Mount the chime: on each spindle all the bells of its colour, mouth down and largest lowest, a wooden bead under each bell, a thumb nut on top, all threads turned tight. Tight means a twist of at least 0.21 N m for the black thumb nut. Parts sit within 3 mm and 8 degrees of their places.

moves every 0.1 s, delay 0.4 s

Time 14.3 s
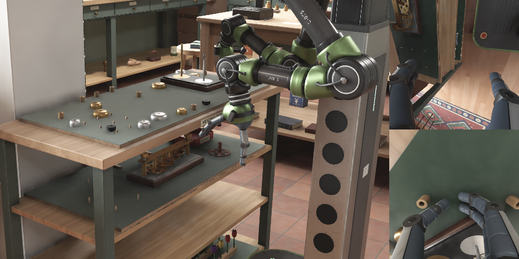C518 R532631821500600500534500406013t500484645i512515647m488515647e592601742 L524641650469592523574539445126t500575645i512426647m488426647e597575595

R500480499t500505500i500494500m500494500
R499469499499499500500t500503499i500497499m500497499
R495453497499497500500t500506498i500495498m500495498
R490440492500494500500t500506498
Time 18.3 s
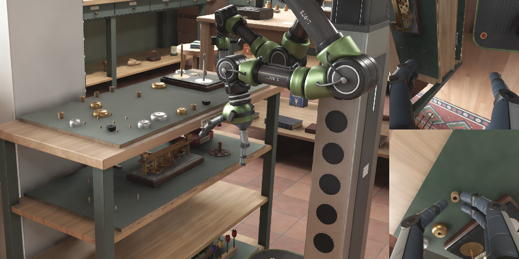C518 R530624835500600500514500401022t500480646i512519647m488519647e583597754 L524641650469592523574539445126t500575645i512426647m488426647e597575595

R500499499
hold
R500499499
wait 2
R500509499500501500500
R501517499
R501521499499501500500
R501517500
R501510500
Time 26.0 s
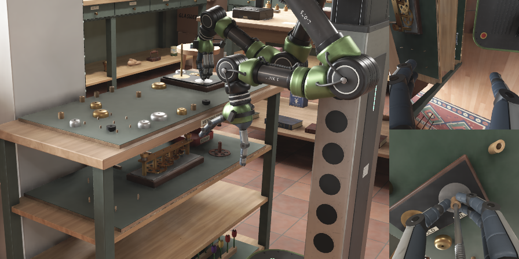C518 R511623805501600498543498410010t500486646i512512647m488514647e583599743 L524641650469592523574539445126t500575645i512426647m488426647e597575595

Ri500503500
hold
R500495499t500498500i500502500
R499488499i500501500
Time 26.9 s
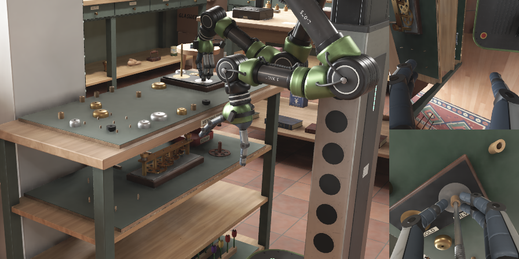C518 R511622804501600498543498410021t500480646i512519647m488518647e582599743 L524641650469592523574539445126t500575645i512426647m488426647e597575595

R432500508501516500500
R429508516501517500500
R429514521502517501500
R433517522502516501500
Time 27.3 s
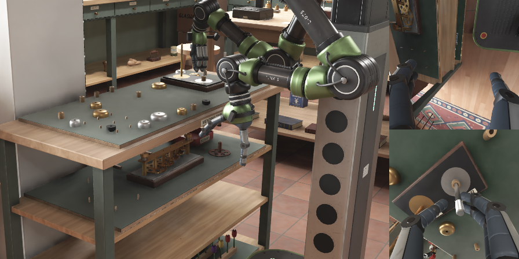C518 R501614803500600499534499406022t500480646i512519647m488518647e571594747 L524641650469592523574539445126t500575645i512426647m488426647e597575595

R440518520501515501500
R450515516501512501500
R463512511
R477508506501504501500
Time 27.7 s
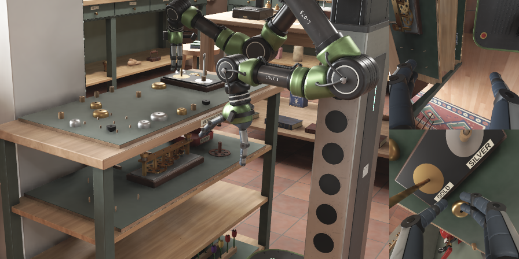C518 R477617807500600499516499401022t500480646i512519647m488518647e552583754 L524641650469592523574539445126t500575645i512426647m488426647e597575595

R489504503
hold
R499500500
hold
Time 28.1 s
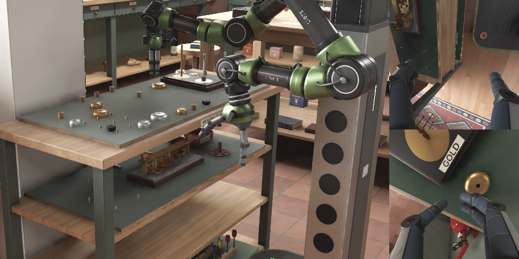C518 R461622812500600500504500400022t500480646i512519647m488518647e539570758 L524641650469592523574539445126t500575645i512426647m488426647e597574595

hold
hold
B500505500
B500515500
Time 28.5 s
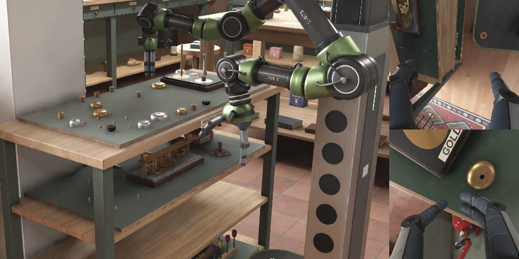C518 R459623812500600501503501400022t500480646i512519647m488518647e538568758 L524641650469592523574539445126t500575645i512426647m488426647e597574595

B501526500
B501536500
B501544500
B501552499
B502558499
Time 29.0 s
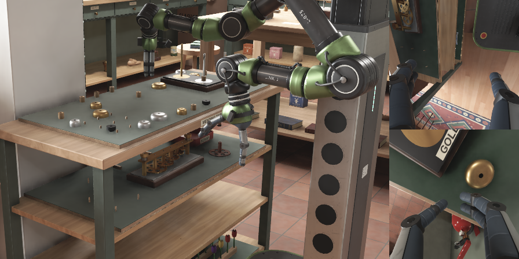C518 R457623810499600500503500400022t500480646i512519647m488518647e535568753 L522640647469592522574539445126t500575645i512426647m488426647e594574591

B502562500
B501565500
B501566500
B502566499
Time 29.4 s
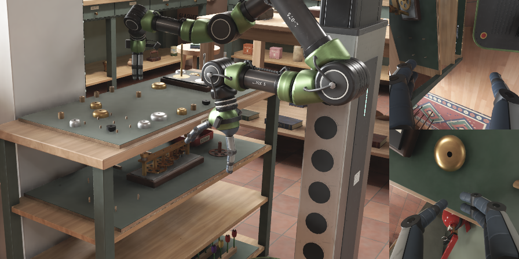C518 R445623793500600500503500400022t500480646i512519647m488518647e522568736 L510641630469592523574539445126t500575645i512426647m488426647e581574573

B502564500
B501560500
B501554500
B501547499
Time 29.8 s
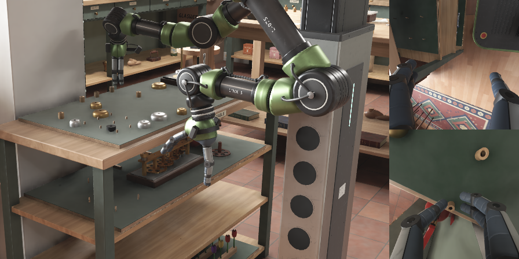C518 R429623769500600501503501400022t500480646i512519647m488518647e506568712 L494641607469592523574539445126t500575645i512426647m488426647e565574549

B501540500
B501530500
B501520500
B500510500
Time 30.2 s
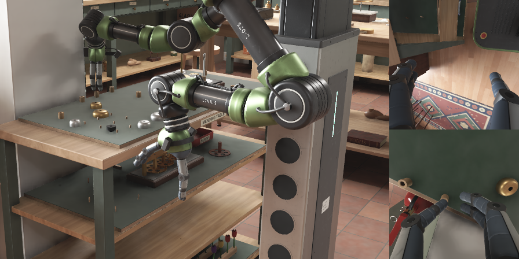C518 R414623748500600501503501400022t500480646i512519647m488518647e492568692 L479641586469592523574539445126t500575645i512426647m488426647e551574530

hold
hold
hold
hold
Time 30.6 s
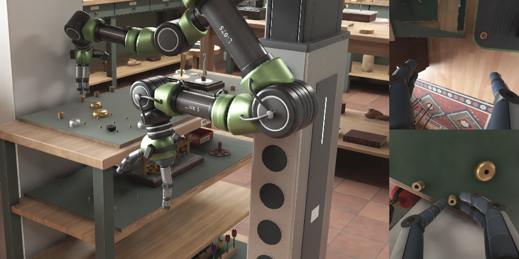C518 R407623739500600501502501400022t500480646i512519647m488518647e487568685 L472641576469592523574539445126t500575645i512426647m488426647e545574521

hold
R497499502
R494500505
R493502507499500500500
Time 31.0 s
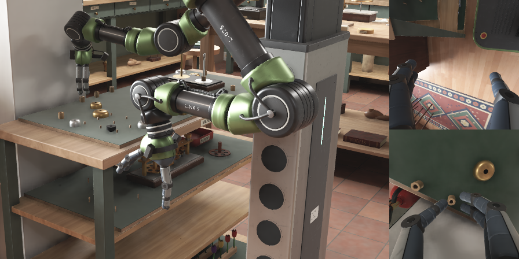C518 R408623739500600500502500400022t500480646i512519647m488518647e487568685 L473641577469592523574539445126t500575645i512426647m488426647e546574522

R494503507
R496503504
hold
R500500500
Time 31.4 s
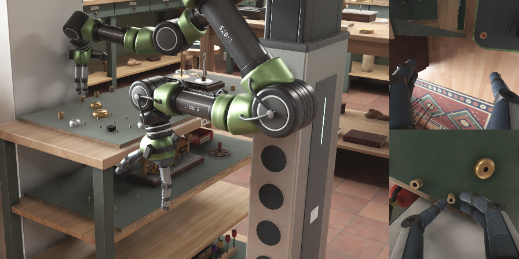C518 R407623740500600501503501400022t500480646i512519647m488518647e485566686 L472641576469592523574539445126t500575645i512426647m488426647e546574522

hold
hold
hold
R502504501501499500500
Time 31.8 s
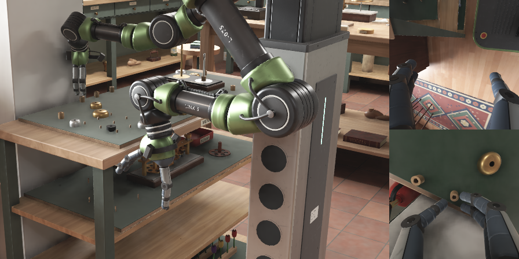C518 R405624741500600500503500400022t500480646i512519647m488518647e484563687 L473641576469592523574539445126t500575645i512426647m488426647e546574522

R502509502
R503514502
R502516501
R501514501500500500500
R501510500t500505500i500495500m500494500
R501506500t500506500i500494500
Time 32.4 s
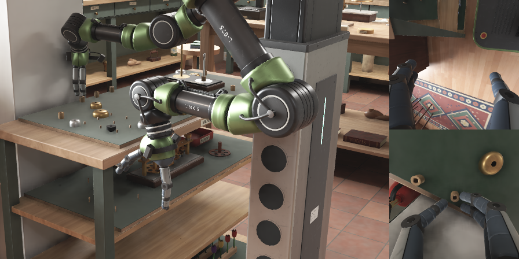C518 R405626742500600500503500400022t500480646i512519647m488518647e484563687 L473641576469592523574539445126t500575645i512426647m488426647e546574522

Rt500506500i500494500m500493500
Rt500506499i500494499m500493499
Rt500501499i500494499m500493499
Rt500503499i500497499m500497499
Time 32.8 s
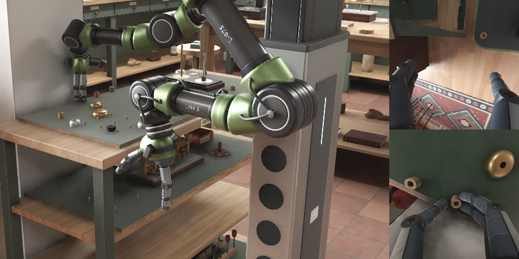C518 R405631742500600500503500400017t500482646i512517647m488516647e483562687 L473641576469592523574539445126t500575645i512426647m488426647e546574522

Rt500507497i500496498m500496498
R501495500
R501490500m500496498
R504481500i500495498
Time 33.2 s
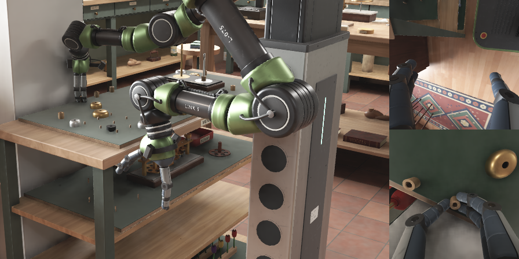C518 R405631742500600500503500400010t500485646i512512647m488511647e483562687 L473641576469592523574539445126t500575645i512426647m488426647e546574522

R510473501500499500500
R519461504500494500500
R530451507500488500500
R540442509500483500500
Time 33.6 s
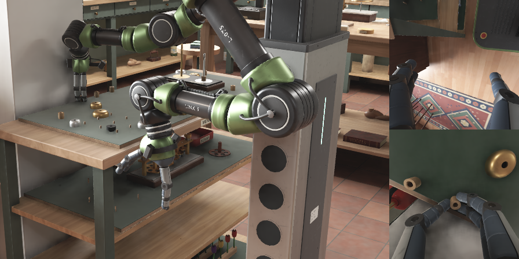C518 R405629742500600500503500400008t500487645i512513647m488511647e484563687 L472641576469592523574539445126t500575645i512426647m488426647e546574522

R548437510500480500500
R554436512500478500500
R557438513500478499500
R557446513500479499500
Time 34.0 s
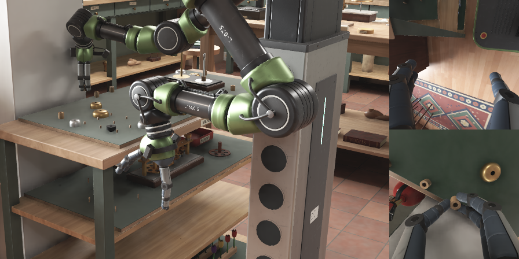C518 R411617744500600501511501401008t500487645i512513647m488511647e491572687 L472641576469592523574539445126t500575645i512426647m488426647e546574522

R554456512500481499500
R546471510500486500500
R536484508
R522493505500496500500
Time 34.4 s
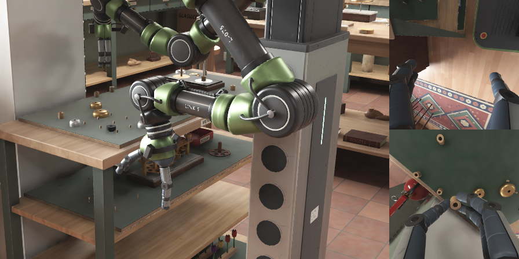C518 R428597748500600501534501406008t500487645i512513647m488511647e501579689 L473641576469592523574539445126t500575645i512426647m488426647e546574522

R511497502
hold
hold
hold
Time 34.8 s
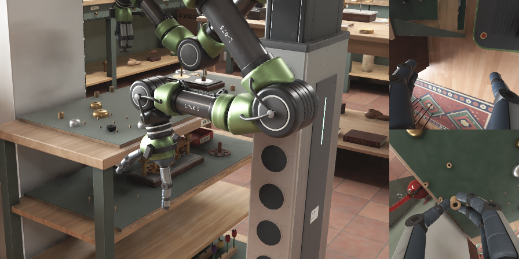C518 R442588752499600501548501412008t500487645i512513647m488511647e507581692 L473641576469592523574539445126t500575645i512426647m488426647e546574522

B500497500
B500490500
B500479500
R503500502499500500500 B500467500
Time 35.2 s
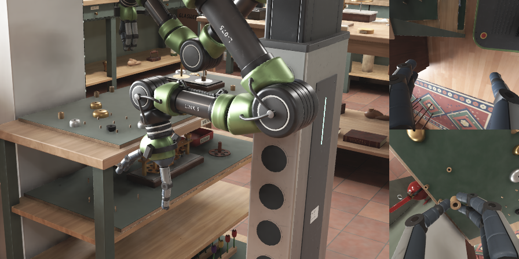C518 R444587753500600501548501413008t500487645i512513647m488511647e507581692 L473641576469592523574539445126t500575645i512426647m488426647e546575522

R504501504 B500457500
B500449500
B500443500
B500438500
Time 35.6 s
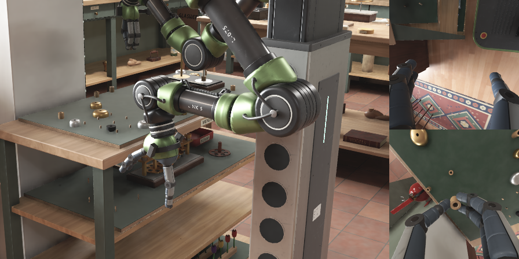C518 R448587758500600501548501413008t500487645i512513647m488511647e511581699 L477641582469592523574539445126t500575645i512426647m488426647e550574528

B501435500
B501434500
B500436501
B500438501
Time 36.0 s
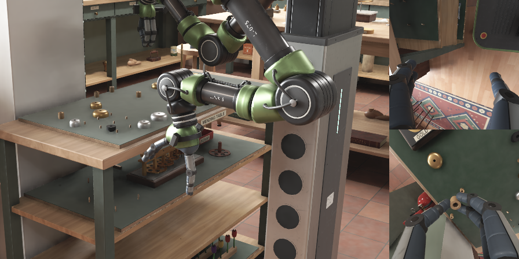C518 R462587780500600500548500412008t500487645i512513647m488511647e525581719 L491641603469592523574539445126t500575645i512426647m488426647e564574549

B500443500
B500449500
B500458500
B500467500
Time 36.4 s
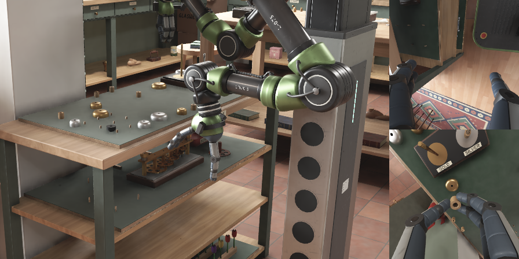C518 R477587803500600500549500413008t500487645i512513647m488511647e540581743 L506641627469592523574538445126t500575645i512426647m488426647e579574572

B500478500
B500489500
hold
hold
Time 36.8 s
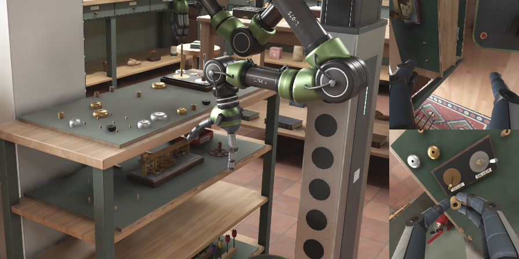C518 R488588820500600500549500413008t500487645i512513647m488511647e551581758 L517641643469592522574539445126t500575645i512426647m488426647e590574588

hold
hold
R502500501
hold
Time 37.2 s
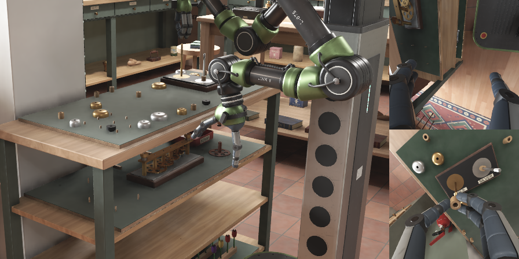C518 R489587821500600500549500413008t500487645i512513647m488511647e552581761 L518641645469592523574539445126t500575645i512426647m488426647e592574591

hold
hold
hold
R501500499499500500500
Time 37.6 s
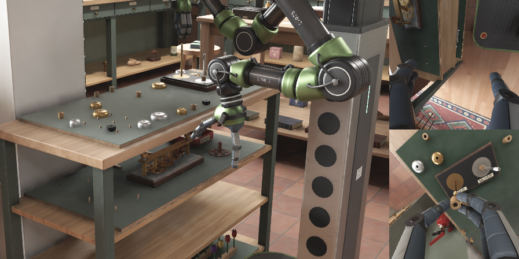C518 R489587821500600500549500413008t500487645i512513647m488511647e552581761 L518641645469592523574539445126t500575645i512426647m488426647e591574590

R501503499498500499500
R501505499497500499500
R500506499497500498500
R500506499
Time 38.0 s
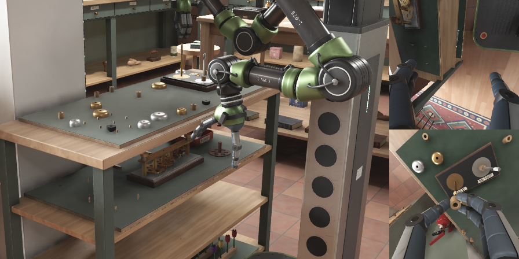C518 R489587821500600500549500413008t500487645i512513647m488511647e552581761 L518641645469592523574539445126t500575645i512426647m488426647e591574590

R500506499498500499500
R500506499
R501506499
R501506499t500505499i500494498
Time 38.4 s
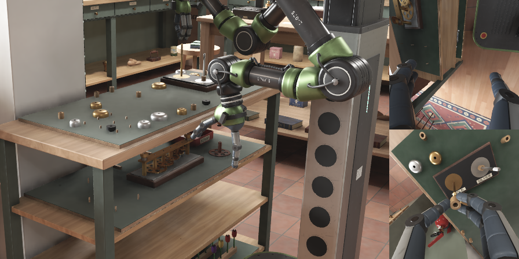C518 R489589821502600497548496413008t500487645i512513647m488511647e552581761 L518641645469592523574539445126t500575645i512426647m488426647e591574590

R501506499
R501506499
R501507499
hold
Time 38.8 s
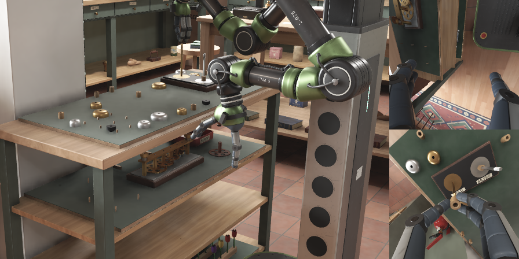C518 R489592821502600496548495413008t500487645i512513647m488511647e552581761 L518641645469592523574539445126t500575645i512426647m488426647e591574590

hold
hold
R500500499
hold
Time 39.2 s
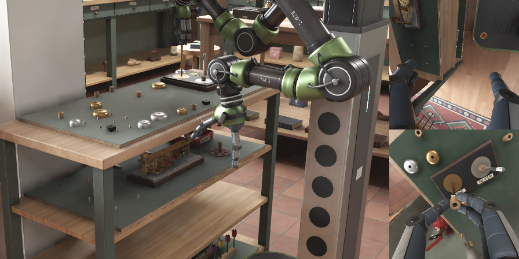C518 R489594821502600496548495413008t500486646i512512647m488511647e553582760 L518641645469592523574539445126t500575645i512426647m488426647e591574590

hold
R501507500
R501515500500500501500
R502524501497500507500
R503529501494501513500
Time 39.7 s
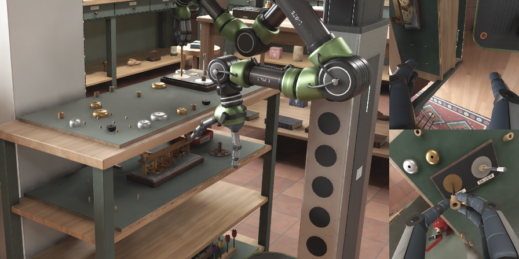C518 R489594821502600496548495413008t500486646i512512647m488511647e553582760 L518641645469592523574539445126t500575645i512426647m488426647e591574590

R504532501491501519500
R504533501490501521500
R504534501490501520500
R504534501491501517500
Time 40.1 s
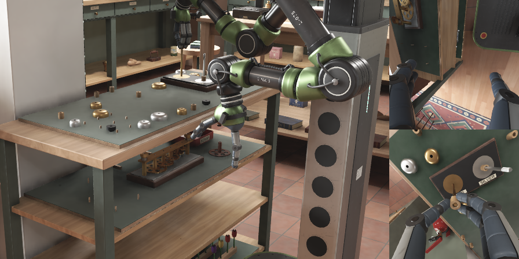C518 R489599821499600494549495413008t500487646i512512647m488511647e557585759 L518641645469592523574539445126t500575645i512426647m488426647e591574590

R503534500494501511500
R502533500
R501528499t500504498i500495498m500498499
R501522499t500503499i500497499
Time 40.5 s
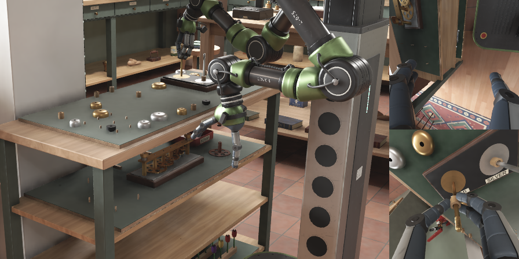C518 R490610821478596483549496413008t500486646i512512646m488511647e566590757 L518641645469592523574539445126t500575645i512426647m488426647e591575591

R501513499t500501500i500499500m500499500
R501507499t500499500i500501500m500501500
Rt500498500i500502500m500502500
Rt500497500i500503500m500503500
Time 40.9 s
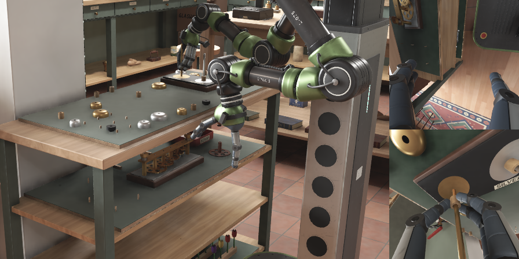C518 R490621821471593479549495413008t500486646i512512646m488511647e569592755 L518641645469592523574539445126t500575645i512426647m488426647e591575591

Rt500496500i500504500m500504500
Rm500505500
hold
hold
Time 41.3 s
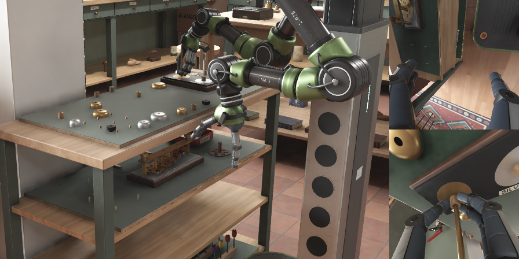C518 R490623821471593479548495413012t500484646i512514647m488513647e570592755 L518641645469592523574539445126t500575645i512426647m488426647e591575590

R502490500t500494500i500507500m500507500
R504482501t500485500i500515500m500515500
R506478500501500499500t500480500i500521500m500521500
R506480497502500497500t500484499m500516499
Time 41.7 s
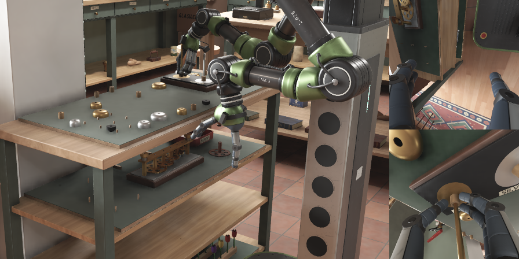C518 R490624821471593479548495413020t500481646i512517647m488518647e570592755 L518641645469592523574539445126t500575645i512426647m488426647e591575590

R497487489504500494500
R484495480506500491500
R468503468508500487500
R455509459510500484500
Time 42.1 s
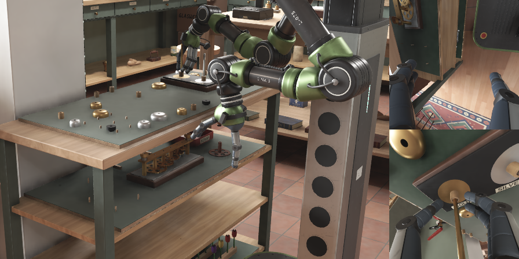C518 R491619821471594479548496413051t500465646i512533647m488534647e570592756 L518641645469592523574539445126t500575645i512426647m488426647e591575590

R449513454511500483500
R450517454511499484500
R460516463509499488500
R472513473506500492500
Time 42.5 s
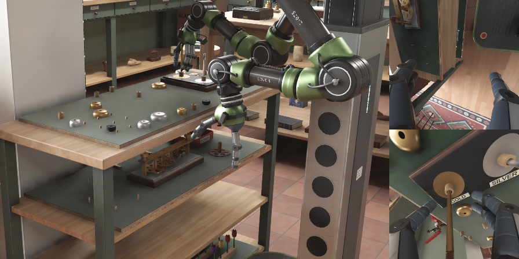C518 R486618815482597486548496412063t500459645i512539647m488539646e563591752 L518641645469592523574539445126t500575645i512426647m488426647e591575590

R485508484503500496500
hold
hold
hold
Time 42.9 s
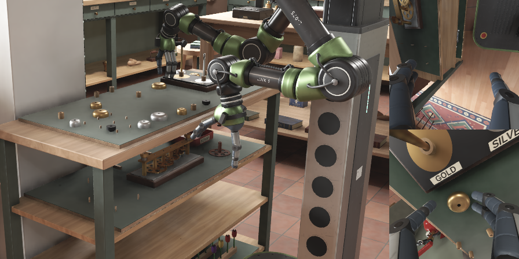C518 R471623801498600498548499412063t500459645i512539647m488539646e553588747 L518641645469592523574539445126t500575645i512426647m488426647e591575590

hold
R501510500
R501519500
R501522500
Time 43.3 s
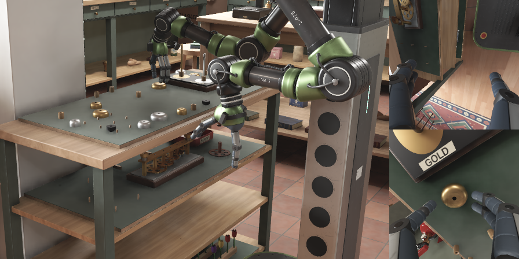C518 R468625798501600499548499412063t500459645i512539647m488539646e552587746 L518641645469592523574539445126t500575645i512426647m488426647e591574590

R501517500
hold
R501504499
hold
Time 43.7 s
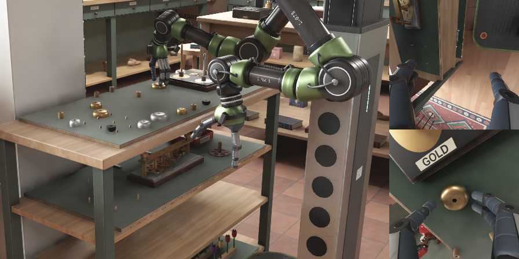C518 R468629798501600499548499412063t500459645i512539647m488539646e553588745 L518641645469592523574539445126t500575645i512426647m488426647e591574590

hold
hold
R501502500t500504500i500496500m500496500
Rt500505500i500495500m500495500
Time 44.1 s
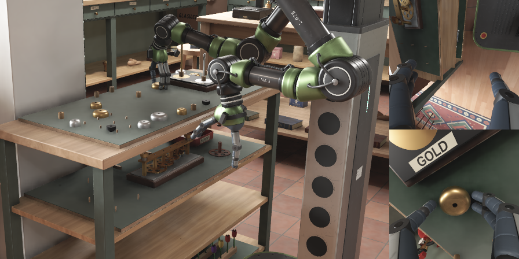C518 R468631798501600499548499412063t500459645i512539647m488539646e553588745 L518641645469592523574539445126t500575645i512426647m488426647e591574590

Rm500495500
Rt500505500m500495500
Rt500505500m500495500
Ri500495500m500495500
Rt500505500i500499500m500495500
R501502499t500502500i500499500m500499500
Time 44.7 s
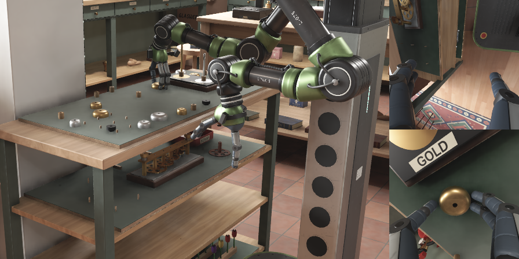C518 R468631798500600500548499412059t500461645i512539647m488535646e553588745 L518641645469592523574539445126t500575645i512426647m488426647e591575590

Rt500505499i500496499m500497499
Rt500508499i500493499m500494499
R501501499499500500500m500493499
R501497499t500508499i500495500m500492499
R501492499t500509499m500491499
